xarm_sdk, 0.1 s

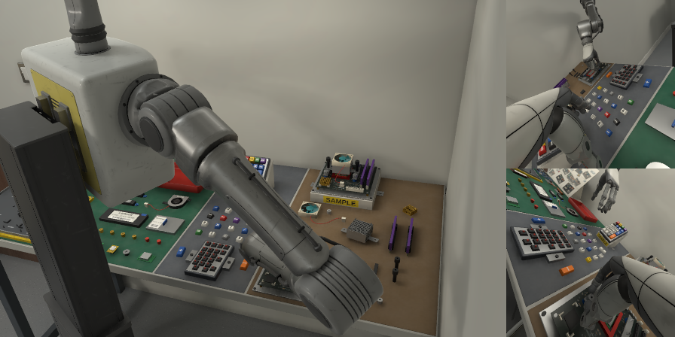R 309 -194 34, 2 0 -100, 56 83 1, 6, tips 17 35 122, 19 67 124, 7 47 79, -11 44 69. L 378 191 133, 0 0 -100, -14 99 0, 104, tips 9 10 133, 25 -112 135, 7 -113 135, -11 -113 131. Base. Camera -307 -903 880, 54 67 -51, 75 -66 -7
right.set_servo_cartesian([308.7, -193.9, 34.4, 179.3, 1.0, 146.1])
right.set_gripper_position(47)
right.move_thumb(17.1, 34.7, 121.8)
right.move_index(19.0, 66.7, 124.0)
right.move_middle(6.9, 46.5, 78.6)
right.move_ring(-10.6, 43.7, 69.1)
left.set_servo_cartesian([378.2, 191.2, 133.1, -179.8, 0.2, -172.0])
left.set_gripper_position(850)
left.move_thumb(8.8, 9.9, 133.1)
left.move_index(24.9, -112.5, 134.8)
left.move_middle(6.5, -112.6, 135.3)
left.move_ring(-11.3, -113.2, 131.3)
base.move(0.0, 0.0, 0.0)

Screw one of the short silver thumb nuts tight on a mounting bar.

right.set_servo_cartesian([310.6, -194.5, 35.4, 179.0, 0.2, 173.7])
right.set_gripper_position(48)
right.move_thumb(17.0, 34.9, 121.7)
right.move_middle(6.9, 46.7, 78.8)
right.move_ring(-10.6, 43.6, 70.4)
left.set_servo_cartesian([378.7, 191.5, 132.9, -179.7, 0.1, -172.0])
